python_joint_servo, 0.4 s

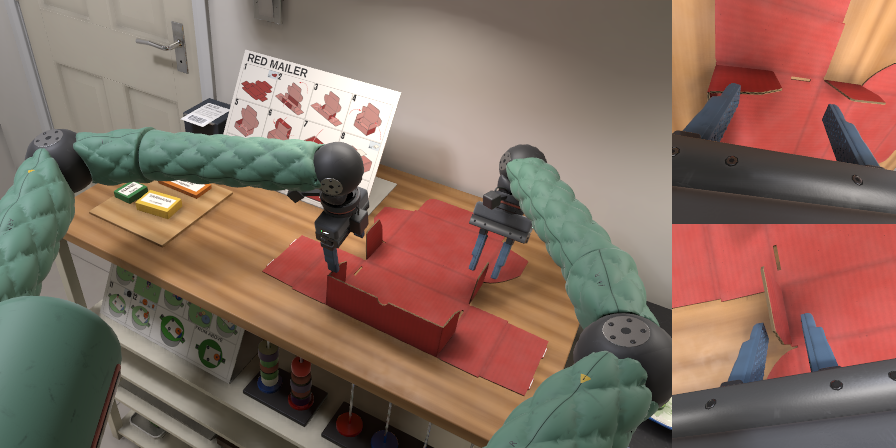R joints 103 22 -108 59 126 -112 38, 906 -159 53, -54 0 -84, 1 100 0, 34. L joints 100 37 -87 109 87 -92 -19, 762 73 96, 24 0 -97, 97 -1 24, 84. Torso joints 466. Base. Camera -3 -335 817, 69 39 -61, 52 -85 4
right.servo_j([1.796, 0.382, -1.885, 1.025, 2.202, -1.948, 0.658])
right.gripper.move(0.034)
left.servo_j([1.744, 0.641, -1.512, 1.898, 1.518, -1.600, -0.326])
left.gripper.move(0.084)
torso.move(0.466)
base.move(0.000, 0.000, 0.000)

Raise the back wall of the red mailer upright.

right.servo_j([1.792, 0.382, -1.885, 1.026, 2.200, -1.946, 0.659])
right.gripper.move(0.005)
left.servo_j([1.741, 0.642, -1.515, 1.902, 1.507, -1.593, -0.322])
